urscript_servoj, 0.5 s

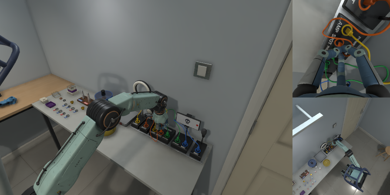R joints 8 37 64 4 58 -10, 640 -80 87, 19 0 -98, 98 1 19, 0, tips 0 -4 146, 7 1 146, -9 6 148. Torso joints 177. Base. Camera -42 -449 818, 68 49 -54, 58 -82 -1
servoj([0.1350, 0.6413, 1.1224, 0.0635, 1.0048, -0.1740])
rq_move(255)
set_thumb([0.000, -0.004, 0.146])
set_index([0.007, 0.001, 0.146])
set_middle([-0.009, 0.006, 0.148])
set_torso([0.177])
set_base([0.000, 0.000, 0.0000])

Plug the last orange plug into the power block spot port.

servoj([0.1350, 0.6659, 1.1297, 0.0605, 0.9803, -0.1739])
rq_move(219)
set_thumb([0.000, 0.013, 0.135])
set_index([-0.018, -0.011, 0.127])
set_middle([0.017, -0.010, 0.127])
set_base([0.000, 0.000, -0.0002])
